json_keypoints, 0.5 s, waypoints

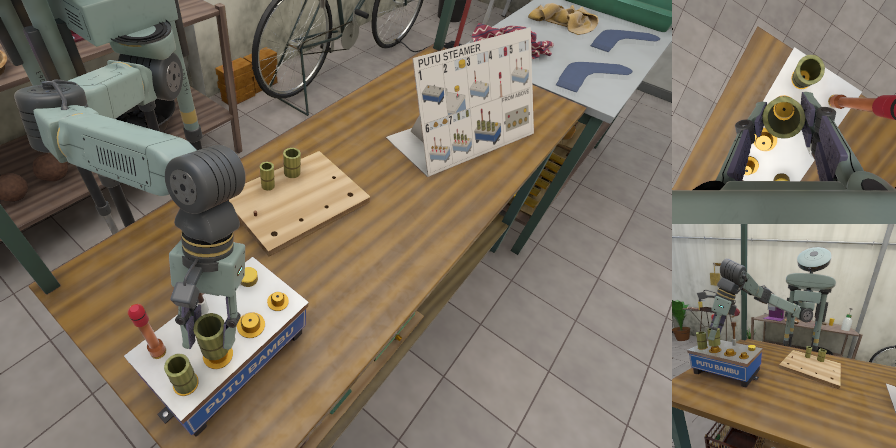R 823 -316 195, 17 -28 -94, -86 -51 0, 42. Base. Camera 1125 -448 781, -39 54 -75, 76 65 7
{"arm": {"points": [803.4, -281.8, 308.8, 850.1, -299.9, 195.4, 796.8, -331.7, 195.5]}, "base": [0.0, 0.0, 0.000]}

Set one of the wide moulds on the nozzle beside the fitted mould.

{"arm": {"points": [803.5, -281.6, 299.3, 847.9, -300.9, 185.9, 799.0, -330.1, 186.0]}, "base": [-0.1, 0.1, 0.000]}
